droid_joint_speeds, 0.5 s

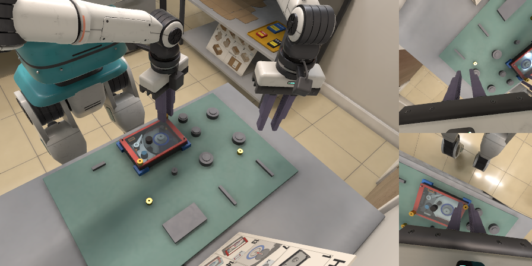R joints 106 -6 -112 94 -74 66 80, 347 91 56, 0 0 -100, -24 97 0, 19. L joints 99 31 -98 67 98 -90 -3, 578 222 137, 0 0 -100, -63 -78 0, 24. Torso joints 349. Base. Camera 767 -222 634, -42 46 -78, 66 75 9

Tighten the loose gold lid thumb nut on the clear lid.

[-0.13, 0.04, 0.13, -0.01, -0.14, 0.16, -2.05, 0.85, 0.00, 0.00, 0.00, 0.00, 0.00, 0.00, 0.00, 0.81, -0.001, 0.000, 0.000, 0.000]
